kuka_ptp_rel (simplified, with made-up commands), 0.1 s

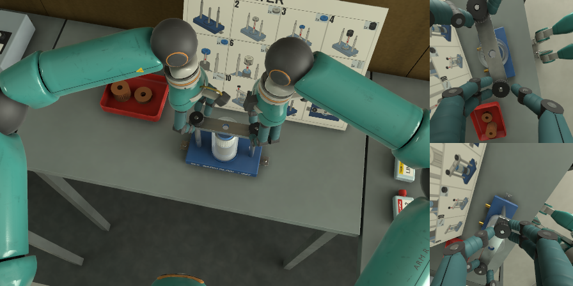R joints 117 60 -67 101 106 -94 -134, 490 -101 165, 1 12 -99, -92 -38 -6, 20, tips 0 -19 144, 12 19 146, -12 18 146. L joints 121 47 -70 90 -74 94 -130, 497 21 164, -1 -11 -99, -92 38 -3, 30, tips 0 25 145, 12 -23 146, -12 -22 146. Torso joints 407. Base. Camera 116 -65 905, 40 5 -91, 13 -99 0

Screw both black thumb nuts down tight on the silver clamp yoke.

R: PTP_REL {A1 1.26, A2 0.64, A3 -1.87, A4 0.21, A5 0.87, A6 1.44, A7 11.54}
R: GRIP(4.9)
R: SET_thumb({thumb_x 0.0, thumb_y 1.5, thumb_z -1.3})
R: SET_index({index_x 0.0, index_y -1.2, index_z -0.2})
R: SET_middle({middle_x 0.0, middle_y -1.3, middle_z -0.1})
L: PTP_REL {A1 1.63, A2 0.47, A3 -2.26, A4 0.17, A5 1.38, A6 -1.55, A7 11.61}
L: GRIP(32.3)
L: SET_middle({middle_x 0.0, middle_y -1.6, middle_z 0.0})
